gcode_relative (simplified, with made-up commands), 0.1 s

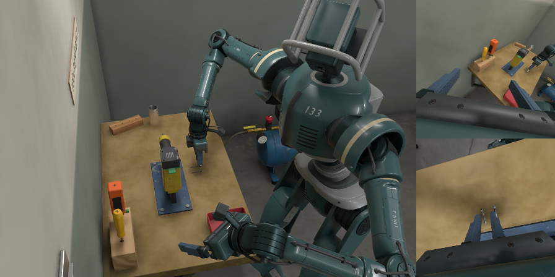R 263 -368 43, -1 0 -100, 26 97 0, 20. L 517 188 337, 35 -80 -50, -92 -40 1, 110. Base. Camera 808 826 1147, -35 -71 -61, -89 45 -1

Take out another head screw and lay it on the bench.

T1 G91 G1 X9.4 Y7.7 Z18.9
